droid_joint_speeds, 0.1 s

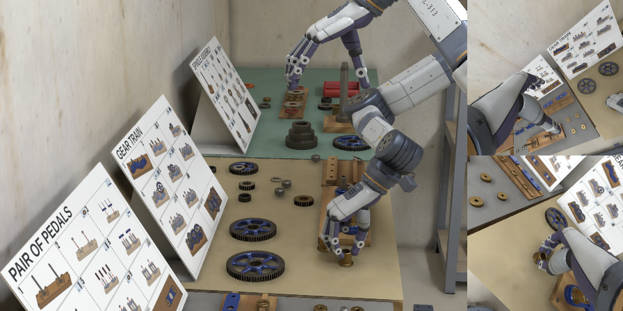R joints 58 -4 -93 99 22 -91 83, 401 176 31, 0 0 -100, 96 29 0, 16, tips 15 32 125, 24 62 126, 6 63 126, -10 40 66, -22 39 60. L joints 99 75 -55 119 88 -100 42, 440 337 418, 0 0 -100, -100 0 0, 96, tips 15 12 123, 21 -106 124, 4 -106 125, -13 -107 122, -28 -104 102. Torso joints 711. Base. Camera 415 1590 727, 14 -93 -33, -99 -14 -2

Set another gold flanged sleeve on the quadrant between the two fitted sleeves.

[0.00, 0.00, 0.00, 0.00, 0.00, 0.00, 0.00, 1.00, 0.003, 0.040, -0.020, -0.005, -0.030, -0.013, -0.006, -0.026, -0.017, 0.000, 0.000, 0.000, 0.000, 0.000, 0.000, 0.00, 0.00, 0.00, 0.00, 0.00, 0.00, 0.00, 0.00, 0.000, 0.000, 0.000, 0.000, 0.000, 0.000, 0.000, 0.000, 0.000, 0.000, 0.000, 0.000, 0.000, 0.000, 0.000, 0.000, 0.000, 0.000, 0.00]
